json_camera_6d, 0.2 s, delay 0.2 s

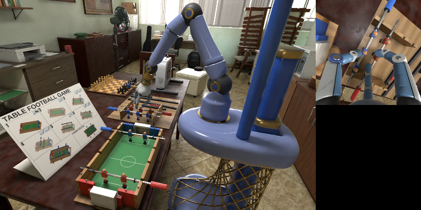R -119 -3 1094, -32 81 50, 27 -42 86, 38, tips 0 -27 146, 23 14 147, -23 13 146. Base. Camera 620, 3 -89 -45
{"arm": {"position": [-0.119, -0.003, 1.094], "rotation": [-0.906, -0.415, 0.086, 0.275, -0.421, 0.864], "gripper": 0.038, "thumb": [0.000, -0.027, 0.146], "index": [0.023, 0.014, 0.147], "middle": [-0.023, 0.013, 0.146]}, "base": [0.000, 0.000, 0.000]}

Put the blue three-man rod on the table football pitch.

{"arm": {"position": [-0.120, 0.008, 1.101], "rotation": [-0.904, -0.418, 0.084, 0.276, -0.425, 0.862], "gripper": 0.038, "thumb": [0.000, -0.027, 0.146], "index": [0.023, 0.014, 0.147], "middle": [-0.023, 0.013, 0.147]}, "base": [0.000, 0.000, 0.000]}
